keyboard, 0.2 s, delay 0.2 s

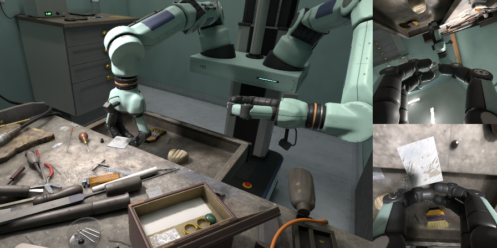R -147 415 680, 0 100 0, -86 0 50, 0, tips 0 -11 158, 15 7 160, -15 7 160. L 122 251 608, -93 8 36, -37 -27 -89, 10, tips 0 19 159, 15 -15 160, -15 -12 160. Camera 453, 3 45 89, 100 -6 0

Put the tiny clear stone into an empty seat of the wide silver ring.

R> r18 s4 k1 thumb 0 1 0 L> x10
